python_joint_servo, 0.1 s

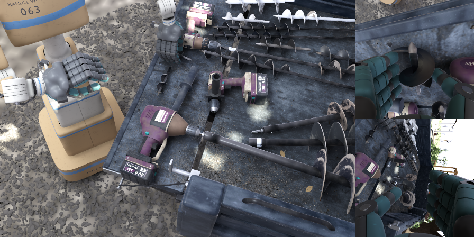R joints 33 4 107 76 -94 -42, 486 66 481, 1 95 -32, -2 32 95, 60, tips 0 -44 180, 43 41 184, 14 41 184, -14 41 184, -43 41 184. L joints -45 56 109 45 -41 -48, 182 537 47, 29 4 -96, -55 83 -13, 71, tips 0 52 180, 43 -45 184, 14 -45 184, -14 -45 184, -43 -45 184. Torso joints 663. Camera 1325 -66 1581, -44 25 -86, 45 89 2
right.servo_j([0.576, 0.064, 1.861, 1.326, -1.649, -0.734])
right.gripper.move(0.060)
right.move_thumb(0.000, -0.044, 0.180)
right.move_index(0.043, 0.041, 0.184)
right.move_middle(0.014, 0.041, 0.184)
right.move_ring(-0.014, 0.041, 0.184)
right.move_little(-0.043, 0.041, 0.184)
left.servo_j([-0.785, 0.980, 1.909, 0.780, -0.724, -0.839])
left.gripper.move(0.071)
left.move_thumb(0.000, 0.052, 0.180)
left.move_index(0.043, -0.045, 0.184)
left.move_middle(0.014, -0.045, 0.184)
left.move_ring(-0.014, -0.045, 0.184)
left.move_little(-0.043, -0.045, 0.184)
torso.move(0.663)

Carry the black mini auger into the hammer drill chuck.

right.move_index(0.043, 0.042, 0.184)
right.move_ring(-0.014, 0.042, 0.184)
left.servo_j([-0.783, 0.978, 1.910, 0.778, -0.726, -0.839])
left.gripper.move(0.068)
left.move_thumb(0.000, 0.049, 0.180)
